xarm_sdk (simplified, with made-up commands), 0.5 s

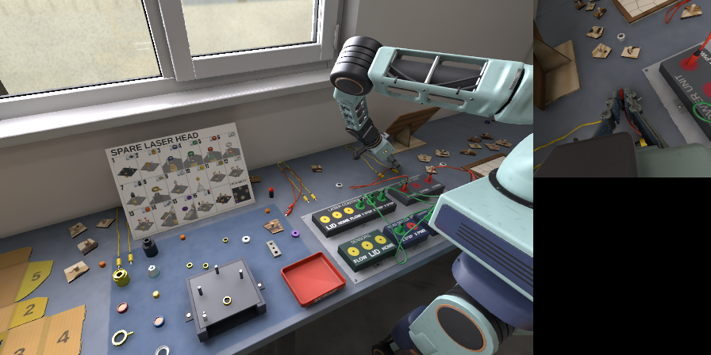R 480 -209 20, -11 -70 -70, -98 18 -3, 10. Base. Camera -118 592 587, 76 -32 -57, -41 -91 -4
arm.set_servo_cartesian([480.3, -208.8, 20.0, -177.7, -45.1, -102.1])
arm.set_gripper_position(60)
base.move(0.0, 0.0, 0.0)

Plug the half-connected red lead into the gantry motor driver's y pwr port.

arm.set_servo_cartesian([464.8, -221.8, 48.5, -178.0, -44.8, -101.7])
arm.set_gripper_position(0)
base.move(0.1, -0.1, 0.0)
